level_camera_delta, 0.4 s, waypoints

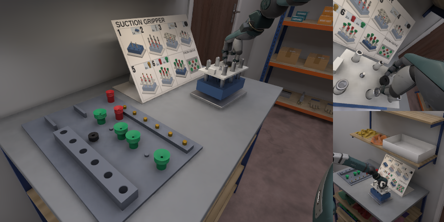R 257 230 733, 0 100 0, -38 0 92, 16, tips 13 25 124, 19 67 125, 7 45 69. Base. Camera 365, 3 54 84, 100 -5 0

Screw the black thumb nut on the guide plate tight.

R500500500500500500484t494516499i507484498m500500500 B500500500
